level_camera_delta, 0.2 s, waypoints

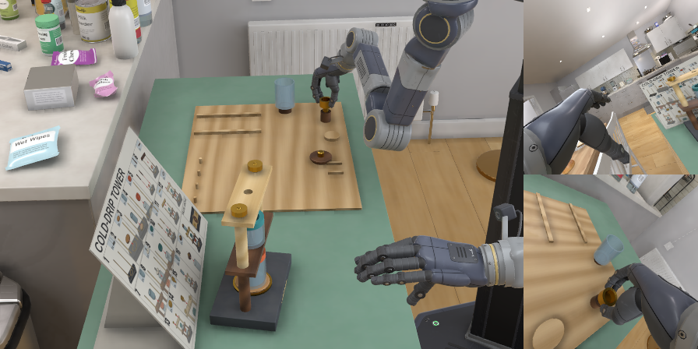R 150 940 1834, 0 100 0, -63 0 77, 29, tips 15 24 124, 24 68 125, 6 68 125, -10 40 58, -21 40 53. L 166 724 818, -71 69 12, 70 71 9, 96, tips 15 12 123, 21 -106 124, 4 -106 125, -13 -107 122, -28 -104 102. Base. Camera 1013, -2 54 84, 100 3 0

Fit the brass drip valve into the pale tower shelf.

R500479499500500500485t501514497i499494499m500494498r500501499l500501499 L500500500 B500500500
